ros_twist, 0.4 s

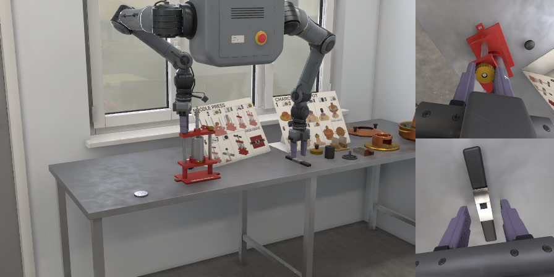R 285 -533 801, 0 -1 -100, 4 -100 1, 48. L 310 58 988, 1 0 -100, 81 -59 1, 29. Base. Camera -1715 1017 1529, 86 -45 -25, -47 -88 0

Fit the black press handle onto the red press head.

right_twist: {linear: {x: 0.000, y: 0.000, z: 0.000}, angular: {x: 0.00, y: 0.00, z: 0.00}}
right_gripper: {position: 0.048}
left_twist: {linear: {x: 0.000, y: 0.000, z: 0.002}, angular: {x: 0.02, y: 0.00, z: -1.78}}
left_gripper: {position: 0.044}
cmd_vel: {linear: {x: 0.000, y: 0.000}, angular: {z: 0.000}}
